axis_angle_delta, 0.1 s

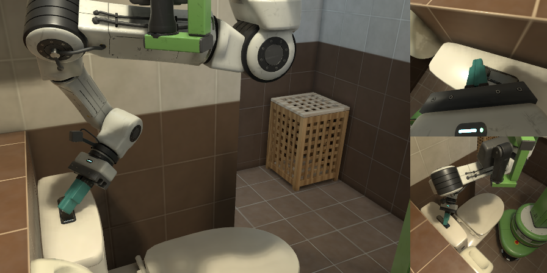R 696 193 798, 21 79 -58, 97 -26 0, 0. Camera 164 741 1274, 32 -86 -40, -93 -35 1

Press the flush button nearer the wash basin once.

position: 0.0 -0.1 -1.3; rotation: -0.06 -0.73 -0.68 0.1
